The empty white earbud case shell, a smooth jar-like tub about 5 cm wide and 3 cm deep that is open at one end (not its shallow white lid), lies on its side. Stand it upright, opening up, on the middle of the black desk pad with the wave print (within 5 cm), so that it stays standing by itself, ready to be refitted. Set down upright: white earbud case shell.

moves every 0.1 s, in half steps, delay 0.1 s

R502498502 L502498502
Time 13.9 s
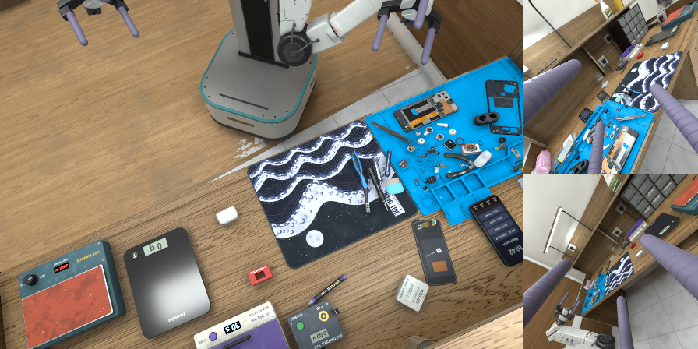C569 R401635388549507413413512452116e308614517 L562658379465507406415540534116e504710433

L502500500502498504500
L502500500505496513500e493502505
L502500498508494521500e491502509
R500498502 L502502498509492529497e485500505
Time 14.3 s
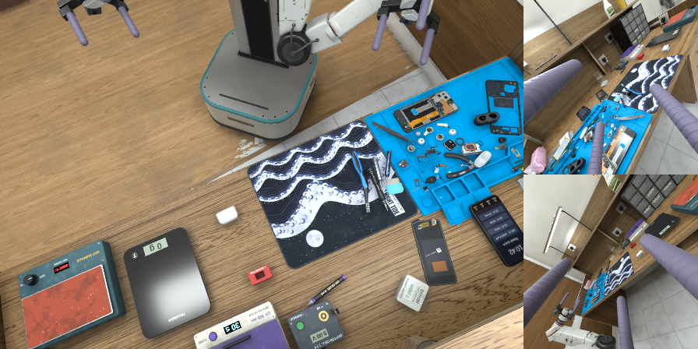C569 R401636388549507413413512452116e308613517 L562659379467508406412534534116e504710434

L504504496509490533500
L505502494509490533500
L505502494511490533500
L507504495511490533497
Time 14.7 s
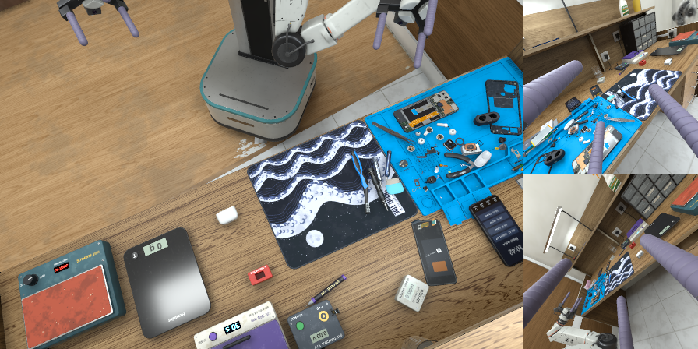C569 R401635388549507413413512452116e308614517 L563659377473507404404505528113e499708431

L507504495509490533500
L505504492507490535500
L507506491507488535500
L507506491505488533496
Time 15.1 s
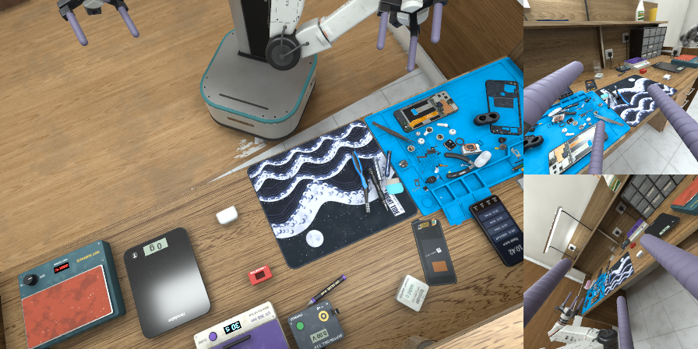C569 R401635388549507413413512452116e308614517 L564661375478507403404481521110e495706427

L507506491505490533500
L507508489503490534500
L507508489501488534500
L505508486501488534496
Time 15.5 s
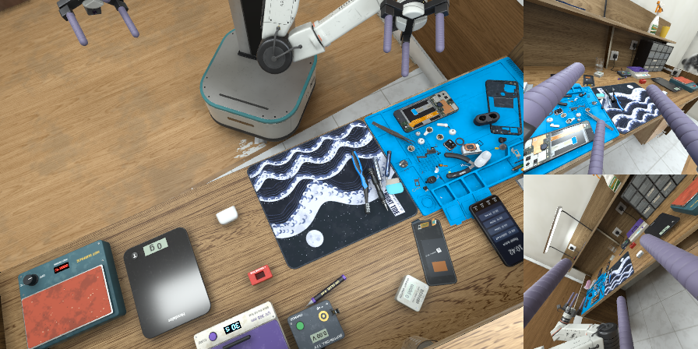C569 R401635388549507413413512452116e308614517 L565662373485504401411456512106e489701420

L505508486501488534500
L508510485499488534497e462452454
L506510484497488534500e460442452
L504510482495486532500e458436454
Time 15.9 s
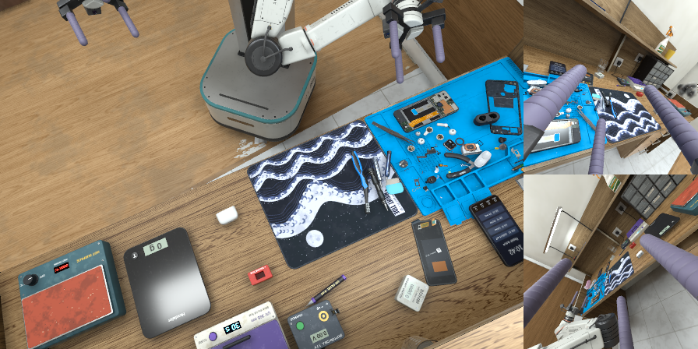C569 R401635388549507413413512452116e308613517 L566665369494500400427431504099e479688408

L502510482495486532500e456430456
L500510482493486531494e458424456
L498508480491484531500
L494508477491482531496
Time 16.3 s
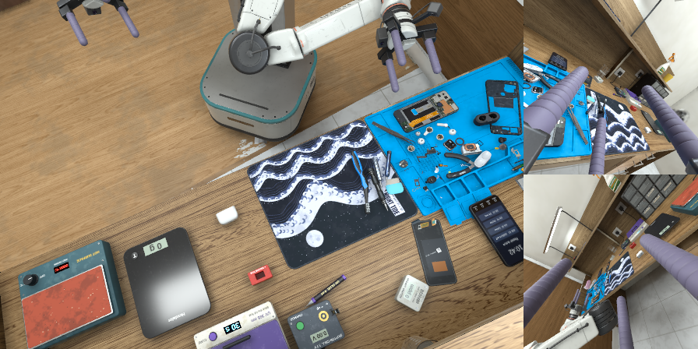C569 R401636388549507413413512452116e308613517 L566667365505494400443418502093e472676401

L488508475491482529500e453400471
L484508476489484527500e456398476
L480506476490482525495e457392484
L472506473494482522500e452392497
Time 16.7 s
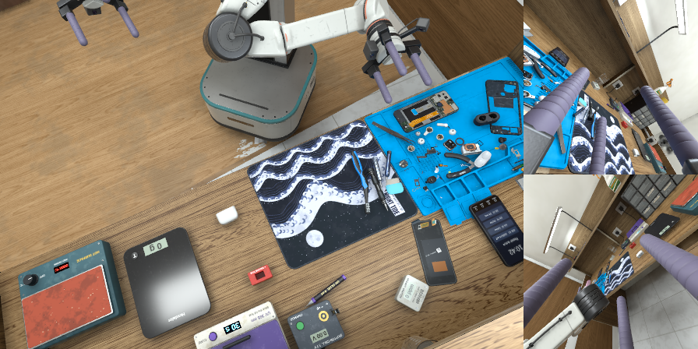C569 R401635388549507413413512452116e308614517 L563669359520489403462407503085e462654393

L468506475494484520495e460392500
L462506476496484520500e465390509
L456506474498484518500e464390519
L452506473498486516496
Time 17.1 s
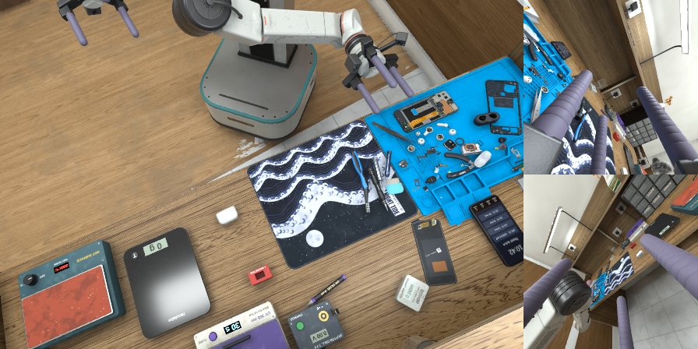C569 R401635388549507413413512452116e308613517 L555671353534489407477403503079e453631393

L450506473498486516500e475404528
L448506473501486514500e483402529
L446508475503488514500e508400517
L440510472505488515500e521396514
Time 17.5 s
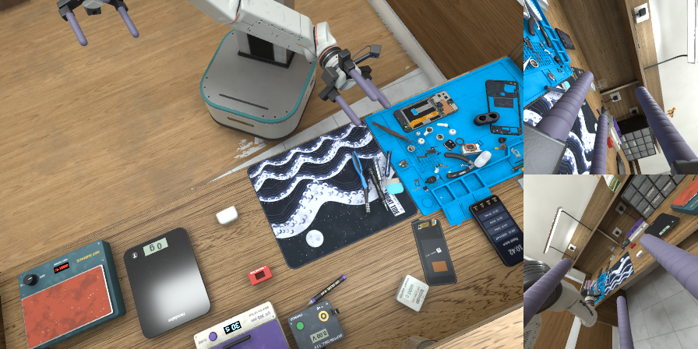C569 R401636388549507413413512452116e308614517 L543672347545492411487401502075e448609399

L427512467507488515500e531396515
L415514462507488515500e552398505
L411516461507488513500e573412489
L411518461509488513500e568438486
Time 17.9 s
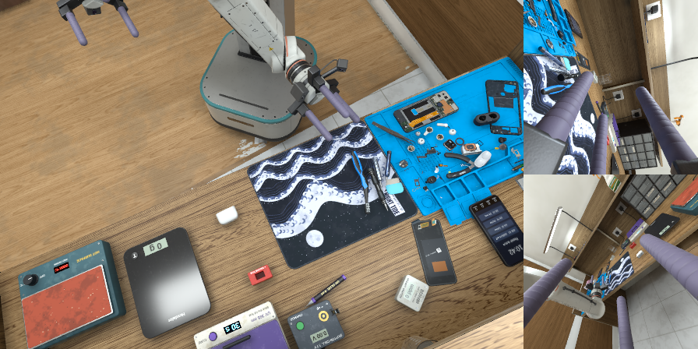C569 R401636388549507413413512452116e308614518 L523676339555502417499400496075e459581401

L411520461509490513500e539466494
L409520463509492511500e514488497
L409520463509494509500e502500498
L409522463509496509500e498510496
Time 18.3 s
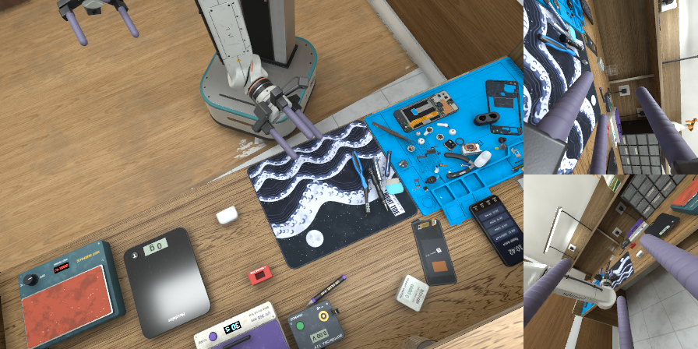C569 R401635388549507413413512452116e308613517 L502680330561513422508401490075e464576400

L411526463509498507500e493518493
L411526461507502507500e489524491
L411526461507504507500e487530491
L409528461508506505500e485536490
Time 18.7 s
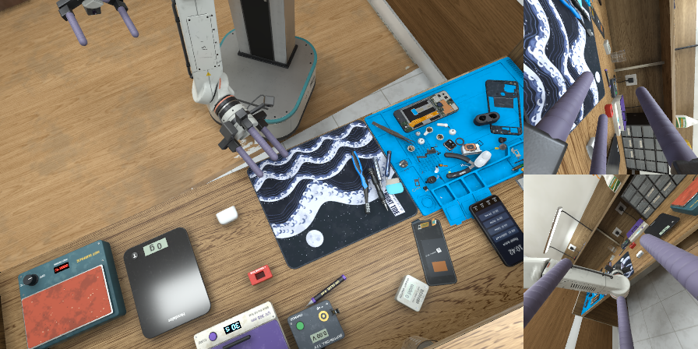C569 R401635388549507413413512452116e308613517 L484686322561520423512402485075e462579399

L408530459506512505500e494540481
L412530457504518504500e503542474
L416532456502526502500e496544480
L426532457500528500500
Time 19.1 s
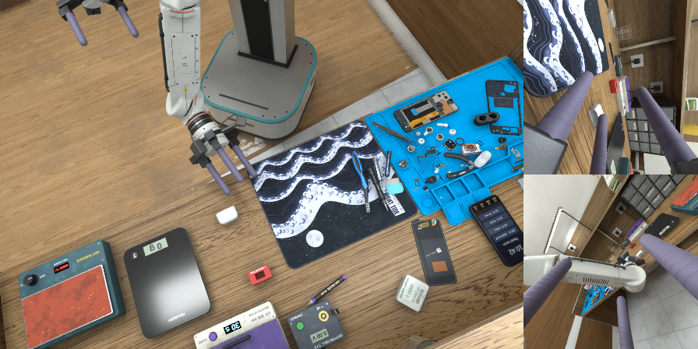C569 R401636388549507413413512452116e308613517 L464692313553524418513403479075e461587396

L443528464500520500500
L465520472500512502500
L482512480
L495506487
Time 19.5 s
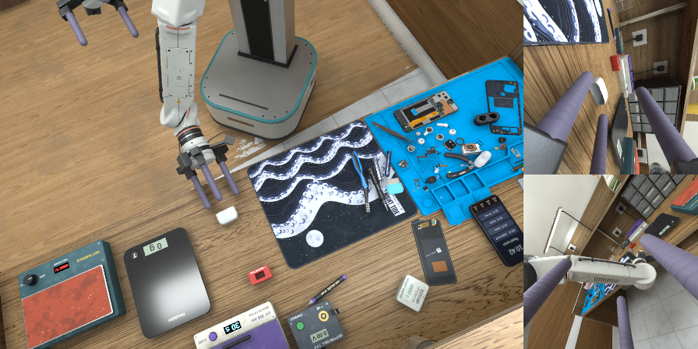C569 R401636388549507413413512452116e308613517 L452698305542524413510403478075e458595394

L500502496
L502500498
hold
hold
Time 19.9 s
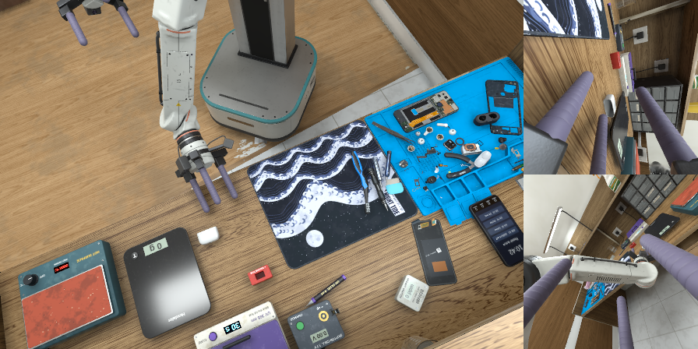C569 R401635388549507413413512452116e308613517 L451699304542524412510403478075e458597393

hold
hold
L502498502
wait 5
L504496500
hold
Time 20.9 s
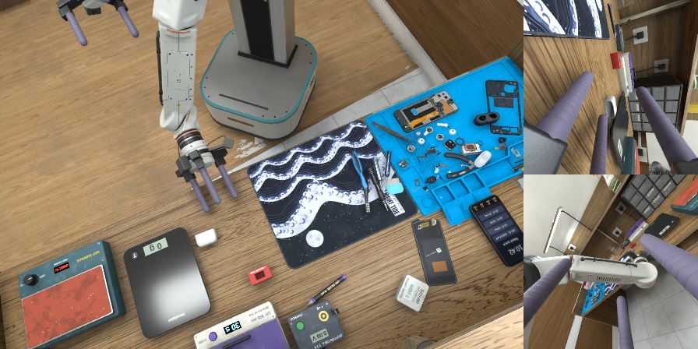C569 R401636388549507413413512452116e308613517 L451699304541524412510403478075e458597393

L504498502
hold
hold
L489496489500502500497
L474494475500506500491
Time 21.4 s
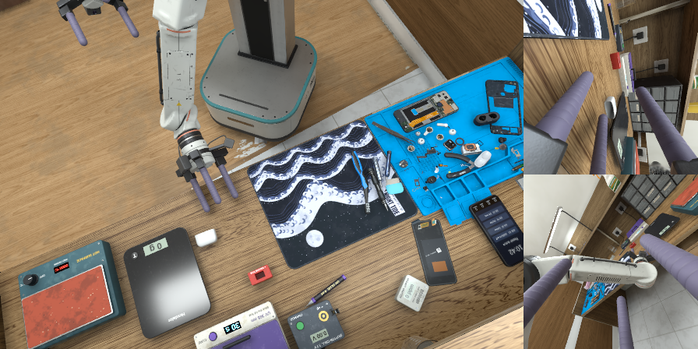C569 R401636388549507413413512452116e308613517 L451699304541524412510403478075e458597393

L461492464500510500500
L454490455498512500500
L460494458498510500500
L473502465500510500500
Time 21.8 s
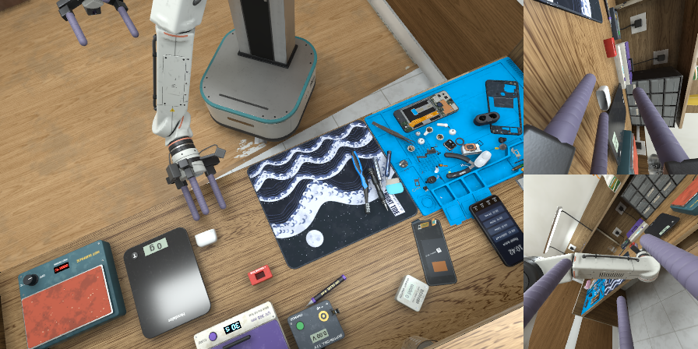C569 R401636388549507413413512452116e308613517 L442698295535524409508403478066e458601393

L488504475
L499504486500504500500
hold
L504500500
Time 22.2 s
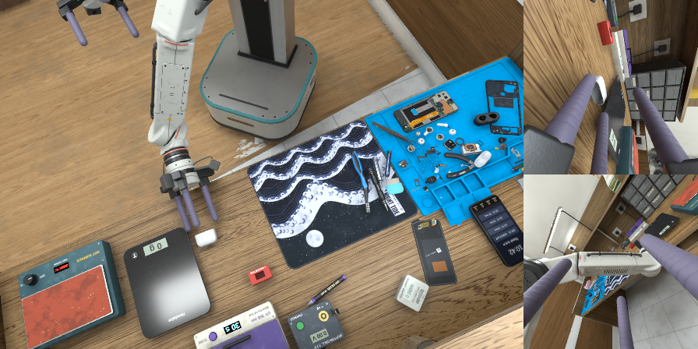C569 R401636388549507413413512452116e308613517 L440699290532524408507403478066e458603392

hold
hold
L502498500
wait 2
L507498491500502502500
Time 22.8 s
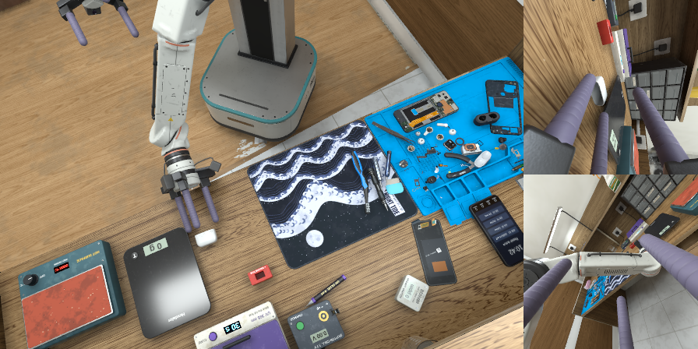C569 R401635388549507413413512452116e308613517 L440699290532524408507403477066e458603391

L512496479
L514498475
L510500481
L507498487
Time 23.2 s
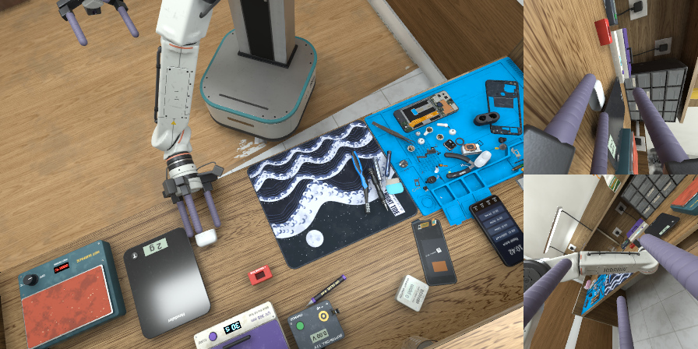C569 R401636388549507413413512452116e308613517 L442699286531524408508403477066e461605390

L509496493
L510496497
L510498499
L508500501
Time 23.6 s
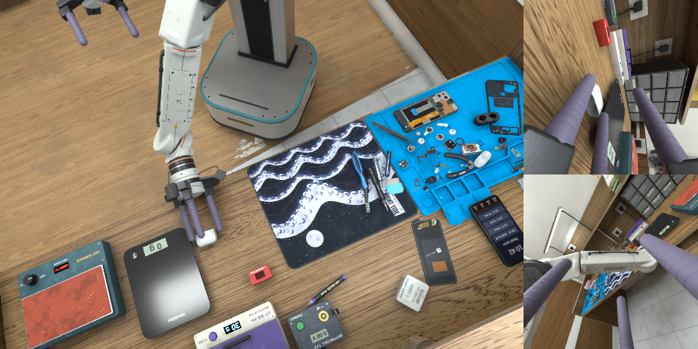C569 R401636388549507413413512452116e308613518 L443699284531524408508403477066e461605389

L506500503
L502502500
L500504500
L500508500
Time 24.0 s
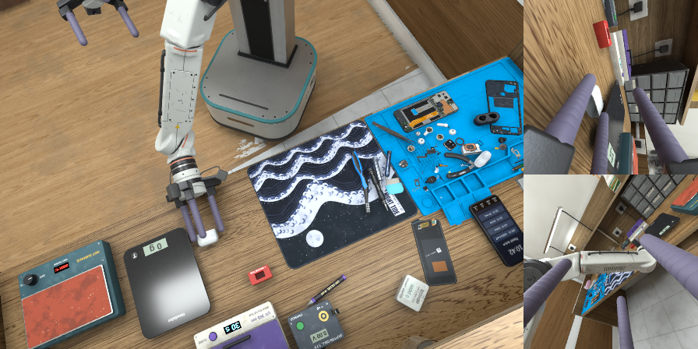C569 R401635388549507413413512452116e308613518 L443699284531524408508403478066e462605389

L500506500
L500504500
L500504502
L502502502
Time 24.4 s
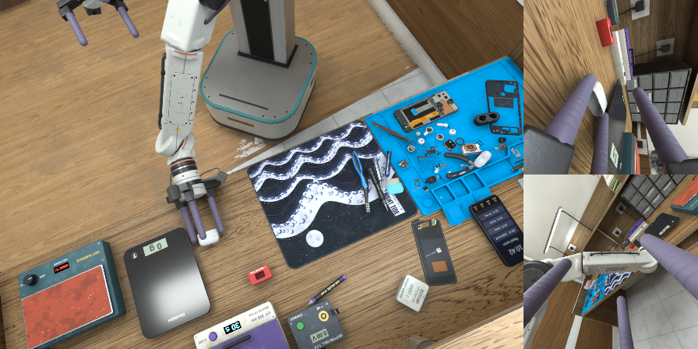C569 R401636388549507413413512452116e308613518 L443701284531524408508403477066e461607389

hold
L504498500502500500491
hold
hold
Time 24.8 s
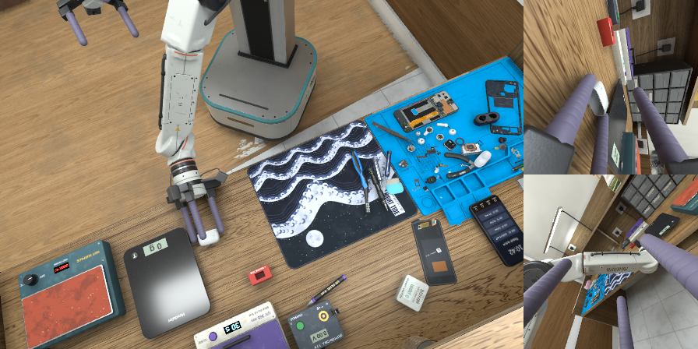C569 R401636388549507413413512452116e308613518 L443701284531525408508403477066e461607388

hold
L502496502500500502500
L502486502500500504500
L504474500499500510507
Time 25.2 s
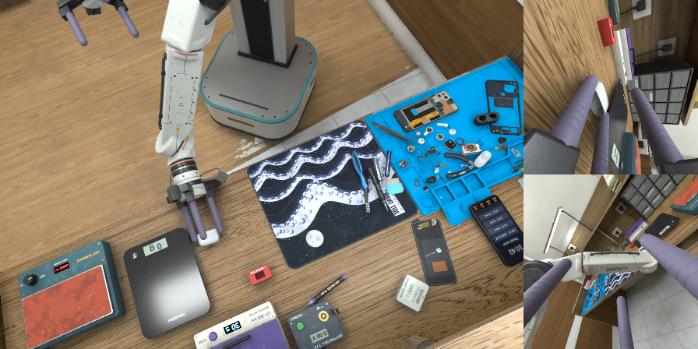C569 R401636388549507413413512452116e308613518 L443701284530525408508403477060e462605389

L510464501502496520500
L518462504505494529500
L525466506505494529500e552452487
L525474508503494526500e549462489
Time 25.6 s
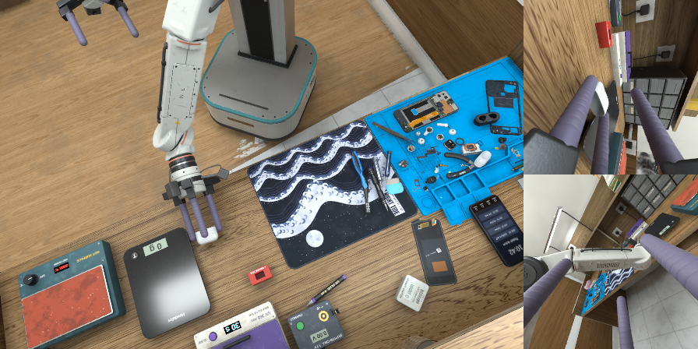C569 R401635388549507413413512452116e308613518 L445694284528531409525406475060e470595387

L516486506
L506494501500498504500
L502498500
L502498500500500500500
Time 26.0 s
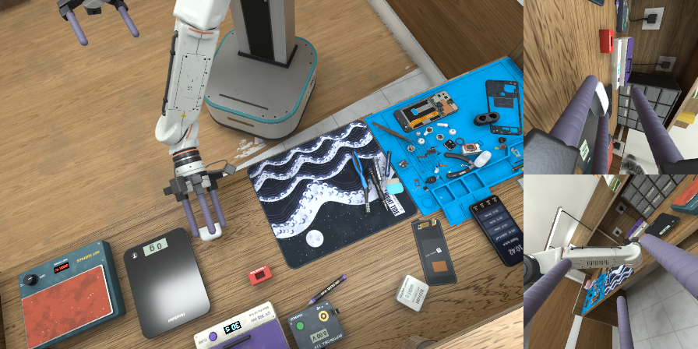C569 R401635388549507413413512452116e308614518 L448691285528535410534409475060e473592386

hold
hold
L510496505501498506500
L519492508503496514500
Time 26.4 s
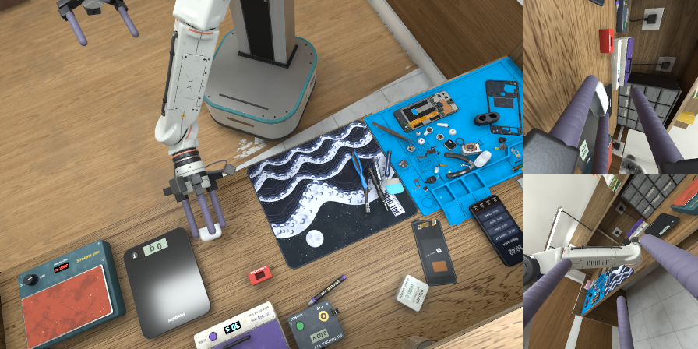C569 R401635388549507413413512452116e308614518 L448691285528535410534409475060e473592386

L533486509504494522500
L543484512505492531500
L547484515507490533500
L547486515507488533500
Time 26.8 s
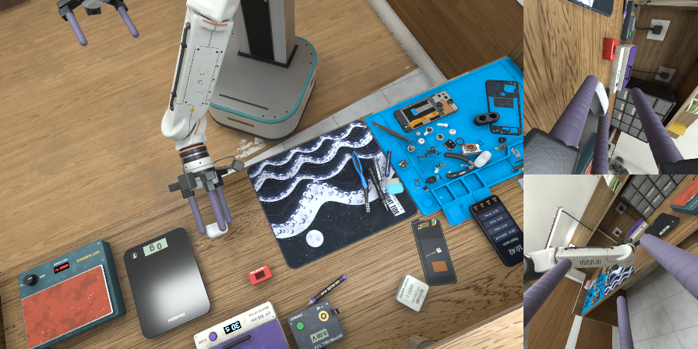C569 R401635388549507413413512452116e308614518 L454689287525542413549417474060e483585385

L547488515507486533500
L547488517507486533500
L547488517509486533500
L549488517509484531500
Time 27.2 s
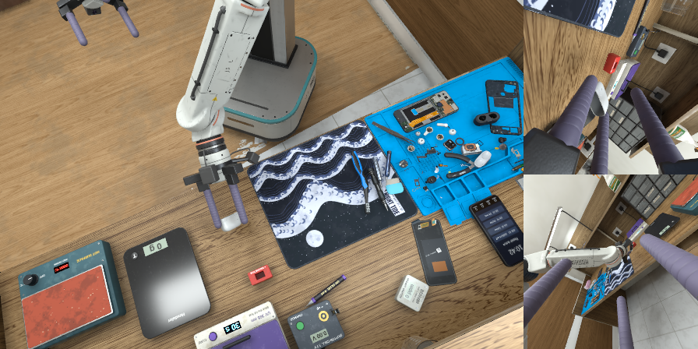C569 R401636388549507413413512452116e308614518 L464686290522552417571434477060e500579384

L547490517509484531500e586496502
L547492517509484531500e586500504
L546494519509482529500e580502508
L546494519509482529500
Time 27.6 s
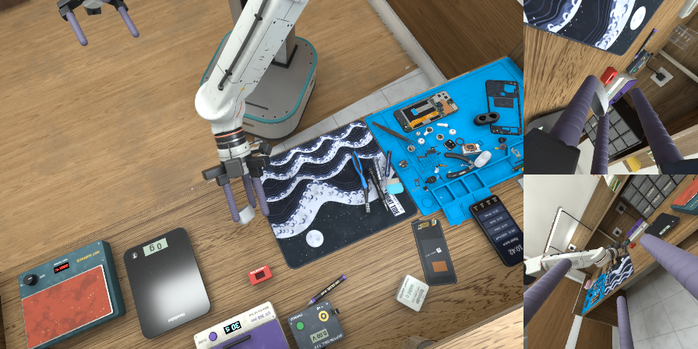C569 R401635388549507413413512452116e308614518 L476684294517564425589457484060e524576386

L544494518509480529500
L544496520509480527500
L544498518509480527500
L544500518511480527500
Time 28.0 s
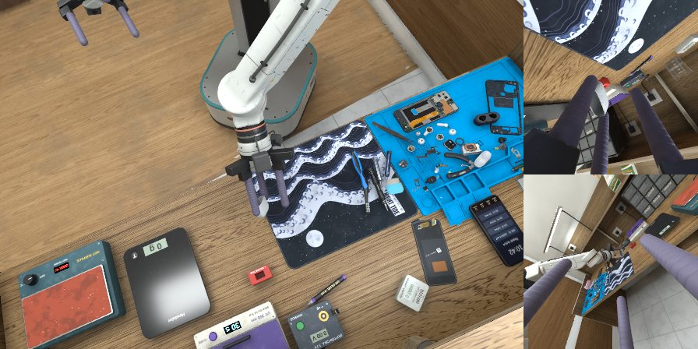C569 R401635388549507413413512452116e308614518 L484684298513571431597476494060e537577389

L544500520512478525500
L542500520512478525500
L540502520512476525500
L540502520512476523500
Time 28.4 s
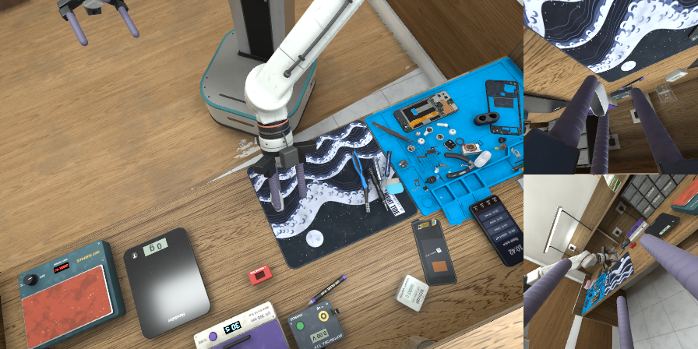C569 R401635388549507413413512452116e308614518 L495684302508580440599499511060e555581395

L538504520512476521500
L538506520514476523500
L536508522514476521500
L536508520514474521500
